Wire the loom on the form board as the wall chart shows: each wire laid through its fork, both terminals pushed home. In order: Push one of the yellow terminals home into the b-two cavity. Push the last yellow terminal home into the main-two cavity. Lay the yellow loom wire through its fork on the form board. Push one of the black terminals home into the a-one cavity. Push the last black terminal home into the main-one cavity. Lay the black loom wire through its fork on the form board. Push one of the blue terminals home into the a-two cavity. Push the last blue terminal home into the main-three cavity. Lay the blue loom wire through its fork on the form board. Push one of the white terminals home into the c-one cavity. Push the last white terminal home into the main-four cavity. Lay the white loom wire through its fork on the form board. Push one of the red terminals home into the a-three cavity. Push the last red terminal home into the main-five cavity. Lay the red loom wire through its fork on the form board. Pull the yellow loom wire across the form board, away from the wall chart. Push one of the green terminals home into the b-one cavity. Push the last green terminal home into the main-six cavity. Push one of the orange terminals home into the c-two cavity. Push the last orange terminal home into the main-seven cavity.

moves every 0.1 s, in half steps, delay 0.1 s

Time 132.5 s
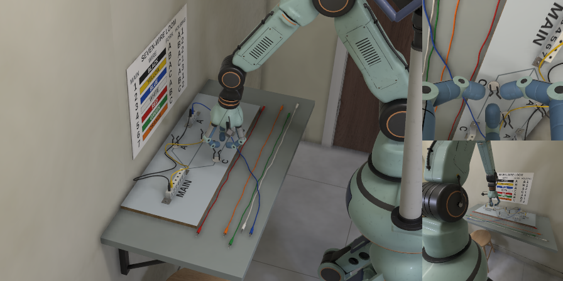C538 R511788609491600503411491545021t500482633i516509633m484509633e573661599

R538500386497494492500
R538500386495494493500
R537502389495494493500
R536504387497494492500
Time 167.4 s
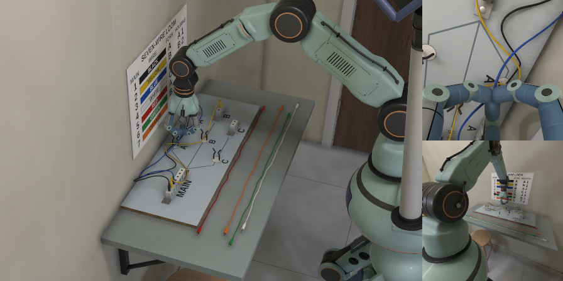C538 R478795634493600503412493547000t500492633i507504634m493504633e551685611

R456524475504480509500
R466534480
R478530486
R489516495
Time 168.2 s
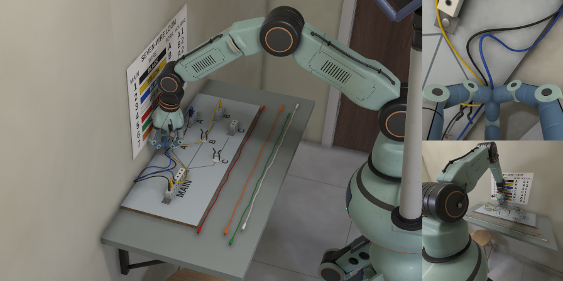C538 R466802628487599504406486532000t500492633i507504634m493504633e545693608

R500530500
R500536500
R499532503
R502532503
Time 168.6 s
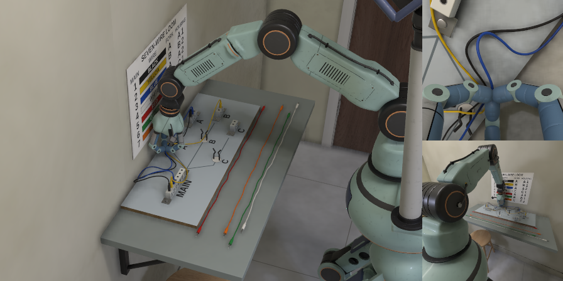C538 R466807628487599504406486532000t500492633i507504634m493504633e544696609

R503530505
R505522514
R506512520
R505504514m506497496
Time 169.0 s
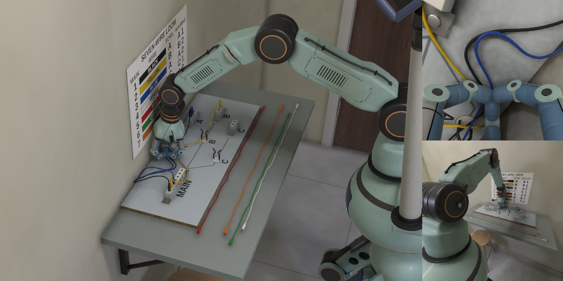C538 R467813630487599504406486532000t500492633i507504634m493504633e542699610

hold
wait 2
Rt500504497i495497496m505498496
Rt500498498i501500497m499501498
Rt500492499i507504499m493504499
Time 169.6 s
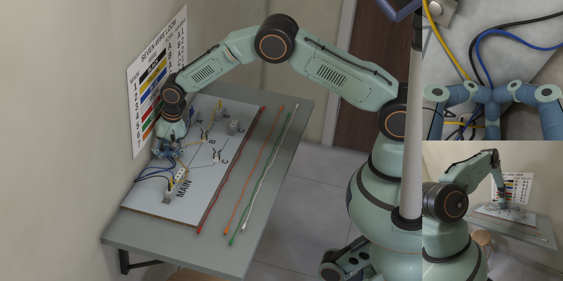C538 R467814631487599504406486532000t500492633i507504633m493504633e543700611

Rt500490500i508505500m491505500
Rt500491501i507505501
Rt500493501m495503501
Ri502501500m496502501
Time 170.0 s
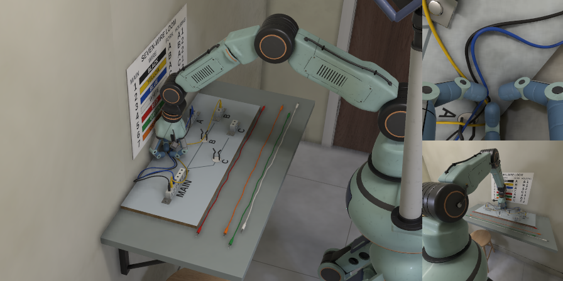C538 R467814631487599504406486532018t500483632i514509633m486508632e543700611

Rt500496501m497502501
R504480502
R509440506t500498502m500501501
R518408512t500502500i498499499m502499499
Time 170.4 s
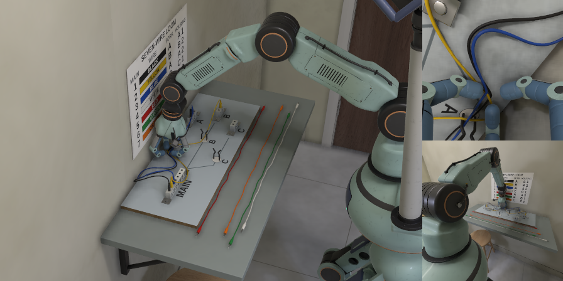C538 R468810632487599504406486532024t500479633i516509633m483510633e543698611

R528398519500504500500t500505498i495497497m506497497
R542414529499518498500t500502499i498499499m502499499
R559436539496538498500t500501500i502501501m500500501
R576464550492560498500
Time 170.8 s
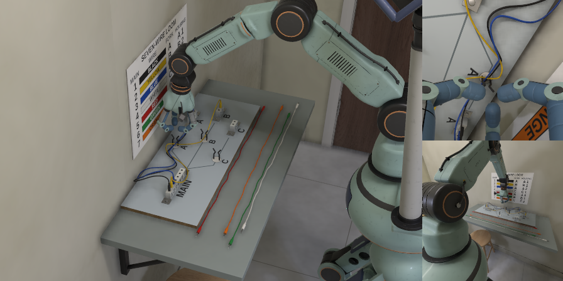C538 R475790637487599505410486541017t500482632i513507631m486508631e552684611

R587484559490578500500
R589496562490586500500m499500500
R592500563489588498500
R594500562489588498500
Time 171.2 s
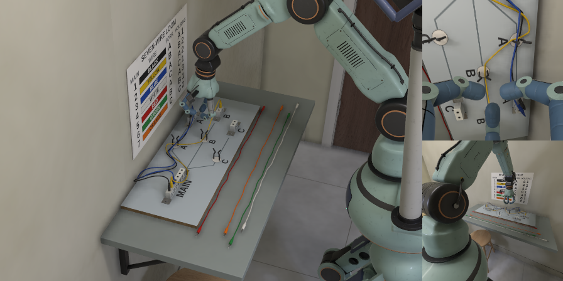C538 R494787650489599504449491586020t500482632i516509632m485509633e562674616

R595500563492590498500
R592500563493590497500
R592500563493590497500
R591500561493588497500
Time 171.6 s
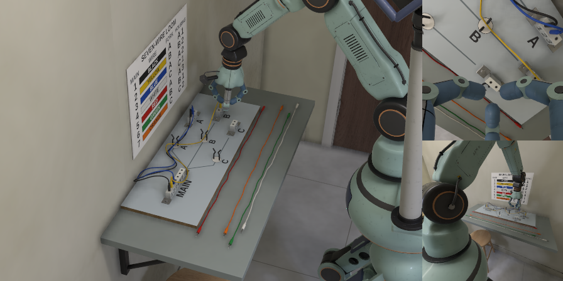C538 R515787664492600503516498599020t500482632i516509632m484509633e571669621

R592498563493588497500
R594500562493588497500
R593500560495588496500
R592500563497588495500
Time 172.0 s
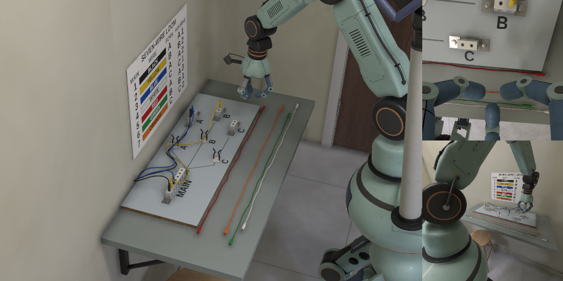C538 R536787678495600501575503566020t500482632i516509632m484509633e579666628

R592500563498588497500
R591502561498586497500
R591504561497586495500
R571504546499566496500
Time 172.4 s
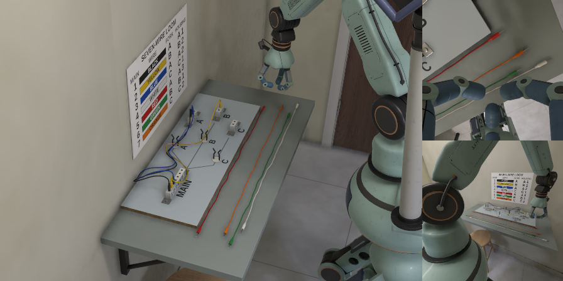C538 R557787692498600501600502505020t500482632i516509632m484509633e587666634

R532500522501530497500
hold
R497500499502500499500
hold
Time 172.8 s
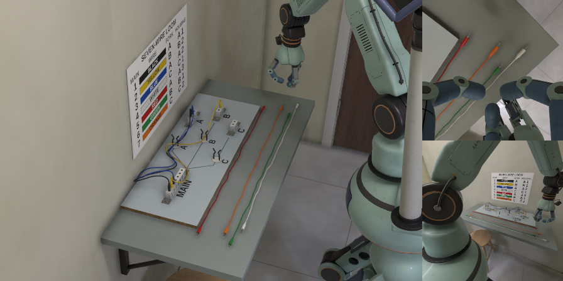C538 R563788696499600500598501483020t500482632i516509632m484509633e590667638

hold
R531526520499516498500
R558554538499530498500
R560580541500524500500
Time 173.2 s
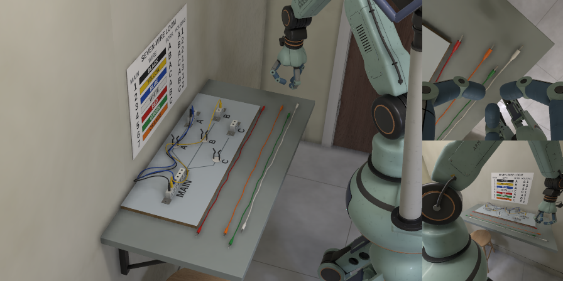C538 R568792699500600500597500474020t500482632i516509632m484509633e591668640

R547588533
R527560518
hold
hold
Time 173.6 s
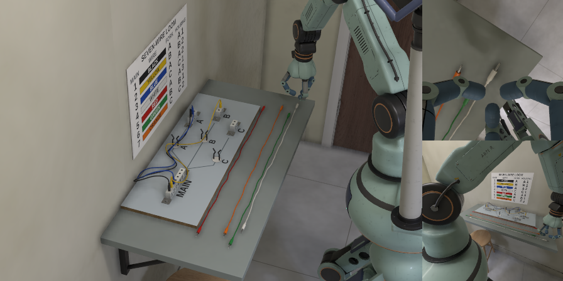C538 R576806705500600500595500468020t500482632i516509632m484509633e592678651

R499500498500500500500
hold
R501504502
R500526500
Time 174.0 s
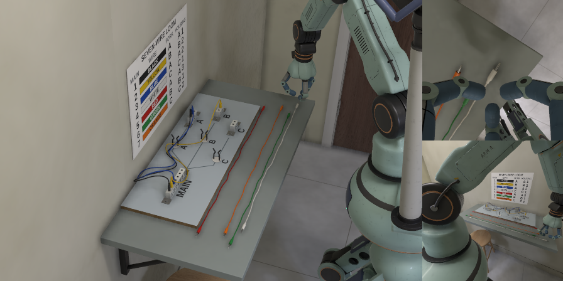C538 R576806705500600500595500468020t500482632i516509632m484509633e592678651

R500548500
R500548500
R501536502
R502526499
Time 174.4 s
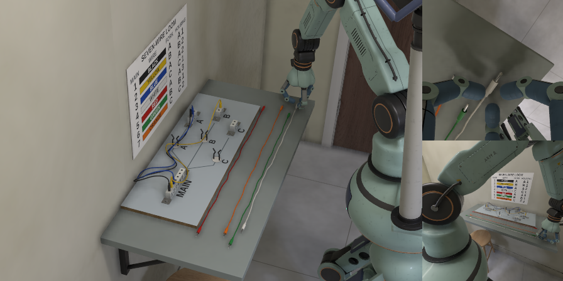C538 R576815705500600500595500468020t500482632i516509632m484509633e591683654

R500518500
R500512500
R500504500
hold
Rt500500501
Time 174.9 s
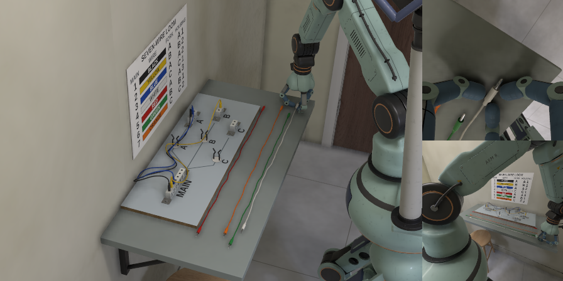C538 R576818705500600500595500468020t500482632i515509632m485509632e590685656

Rt500504501i496498501m504498501
hold
Rt500504500i496498500m504498500
Rt500504500i496497500m504498500
Rt500502500i496497500m504498500
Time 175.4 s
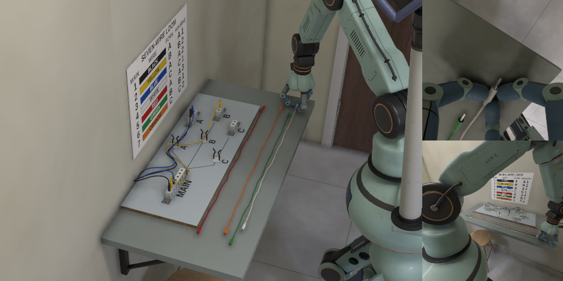C538 R576818705500600500595500468011t500486632i512507632m488507632e590685656

Rt500499500i501500500m504498500
Rt500498500m504497500
Rt500502499i498498499m501499499
Rt500505498i495497497m502498497
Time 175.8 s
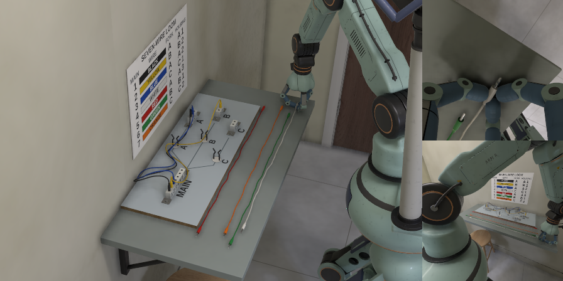C538 R576818705500600500595500468009t500486632i511507632m492505632e590685656

Rm502498498
R500500500i497497498
R496488498499494498500t500503499
R491476494498484494500m502497498
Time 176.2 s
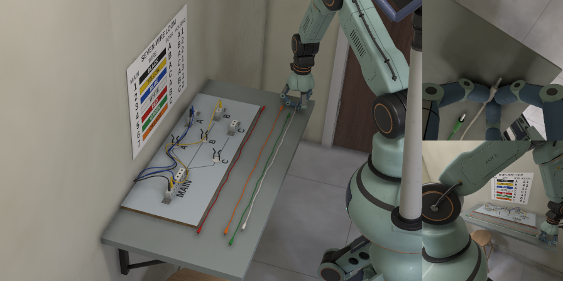C538 R576818705500600500595500468006t500488632i508506631m492506632e590685656

R478474489498462490500
R466482482496442483500t500505497i497495497m504496496
R456490479495428479500
R451494475494418477500
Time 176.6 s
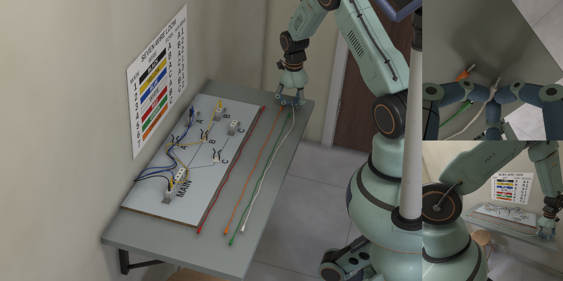C538 R570813702510600500600490502006t500488632i508506631m492506632e586683653

R450494474490416475500
R450494474486418476500
R449494475481420476500
R451494475479422473500
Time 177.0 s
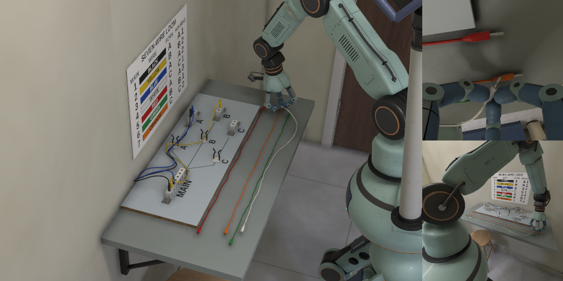C538 R560812696527596503575477561006t500488632i508506631m492506632e576686647

R455500478480430475500
R459506482482442481500
R469516490489462488500
R477520499497484495500
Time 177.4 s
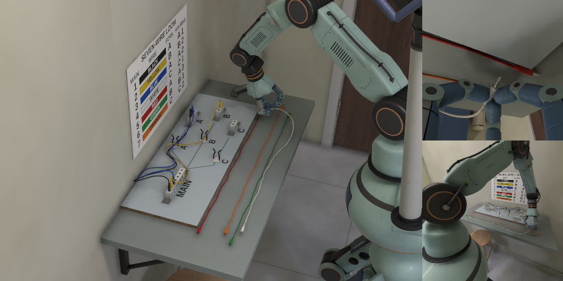C538 R551812692540591507532478592006t500488632i508506631m492506632e566691643

R481514504499496498500i497495498m503495497
R481504504498498501500
R481496501499498506500
R483494500498498511500
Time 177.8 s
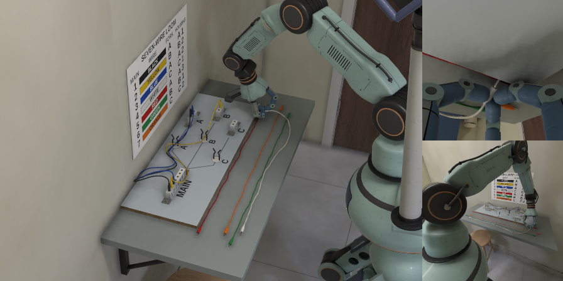C538 R546814692541591508527479594005t500488632i507506632m492505632e563696643

R481490501496496522500i496496496m506497496
R482490503492494535500
R489488505491490540500
R494488509490490538500
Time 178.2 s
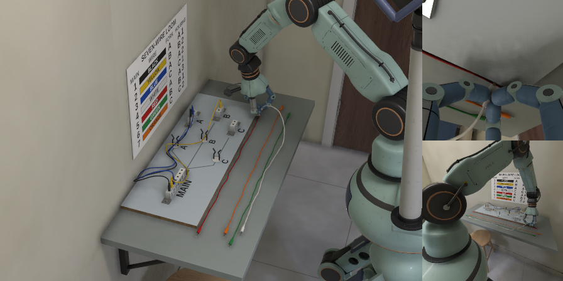C538 R542812692523597505526489596003t500488632i506503630m492506632e567690643

R491488511491490533500
R489486512493492525500t500504498i498499499m504495497
R493466507496496515500t500503498i500500499m503495497
R497448502
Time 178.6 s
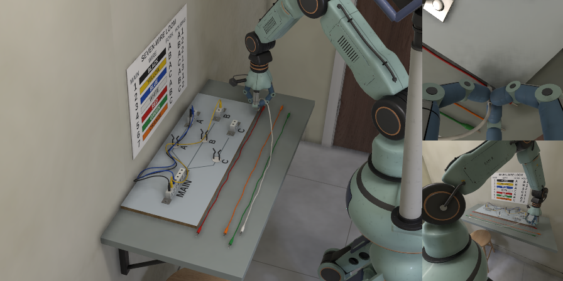C538 R540809694501600500521499598003t500488632i506503630m492507632e574685645

R499462498t500504498i499500500m504496497
R500488500
hold
hold
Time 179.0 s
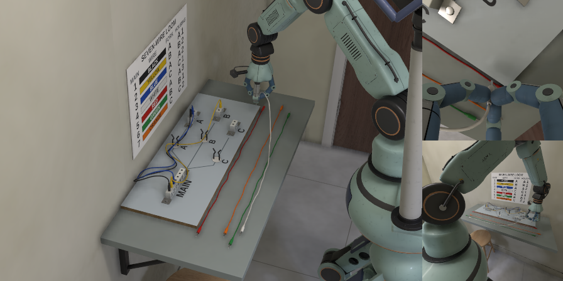C538 R540802695500600500521500598003t500489632i506503630m492506633e576680643

hold
R484458480500504500500
R465422456500510500500
R452432434499528498500
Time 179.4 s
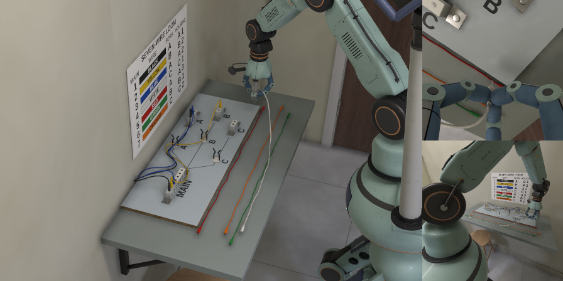C538 R537796692499600500523500597003t500489632i506503631m492506633e576678641

R441462419499546498500t500504498i498498498m505495496
R431484411500560500500i497498497m506495495
R433500410500564500500
R444520434499554498500t500505497
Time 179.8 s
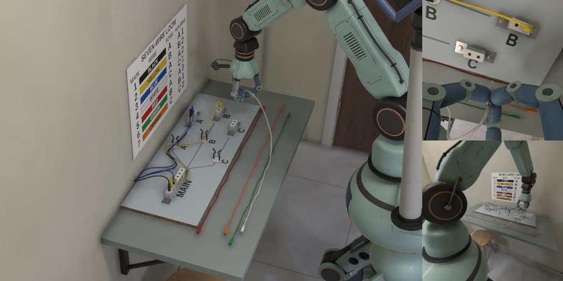C538 R524789673500600501557499582003t500489632i506503630m492506633e574671629

R461532469497540499500
R482524491498522501500
R495508496
hold
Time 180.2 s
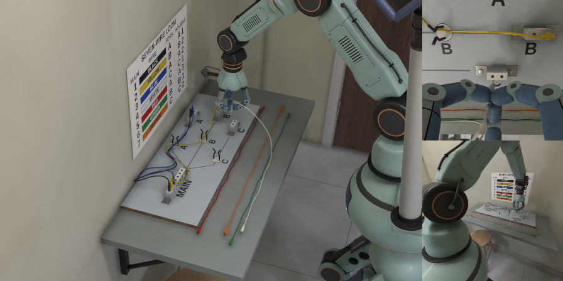C538 R517794667501600500576500566003t500489632i506503630m492506633e568674626

hold
R499500503
hold
hold
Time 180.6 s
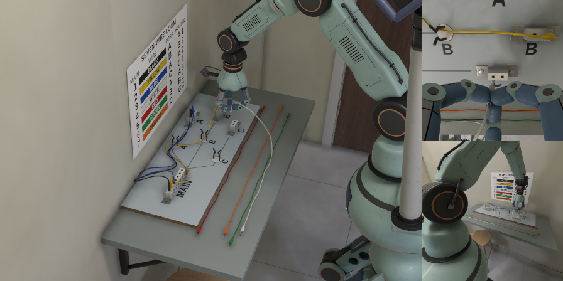C538 R517793666500600500575500566003t500489632i506503630m492506633e568674626

hold
hold
hold
R504518499
